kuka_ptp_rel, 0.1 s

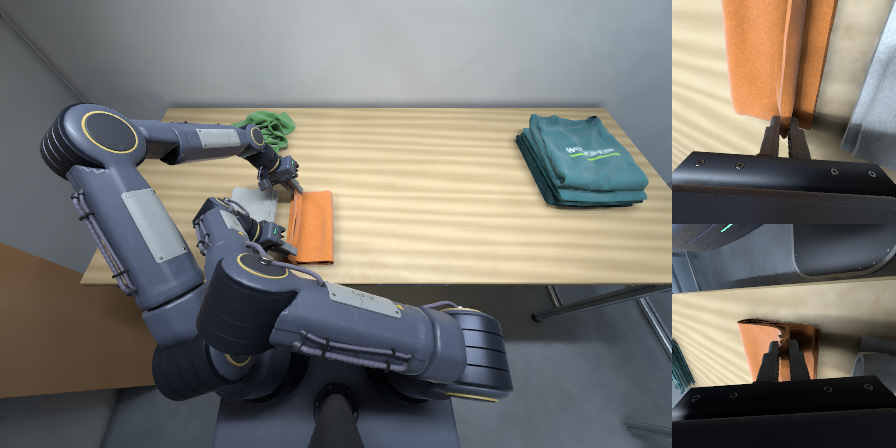R joints -82 84 -42 72 13 83 46, 318 127 849, 0 -59 -81, -1 81 -59, 12. L joints 14 49 17 88 -9 45 4, 530 125 849, 0 -45 -89, 0 89 -45, 10. Torso joints 499. Base. Head 0 60. Camera 39 3 1496, 49 0 -87, 0 -100 0

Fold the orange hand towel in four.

R: PTP_REL {A1 0.25, A2 0.87, A3 0.22, A4 -1.26, A5 0.09, A6 0.54, A7 0.45}
R: GRIP(6.5)
L: PTP_REL {A1 0.83, A2 0.51, A3 0.24, A4 -0.22, A5 0.20, A6 -0.10, A7 -0.91}
L: GRIP(5.1)
